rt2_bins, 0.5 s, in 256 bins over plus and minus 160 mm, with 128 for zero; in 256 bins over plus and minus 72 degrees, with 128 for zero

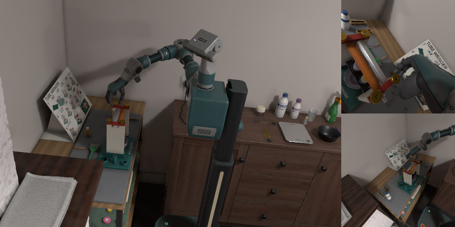R 482 -220 261, -1 -1 -100, 89 46 -2, 30, tips 15 24 124, 24 69 125, 7 69 125, -10 40 64, -22 39 59. Base. Camera 206 1353 1194, -1 -85 -52, -99 -5 10

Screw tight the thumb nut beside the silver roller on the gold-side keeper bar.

0 130 127 128 129 129 208 174 128 128 128 128 128 128 128 128 128 128 128 129 128 128 128 128 128 128
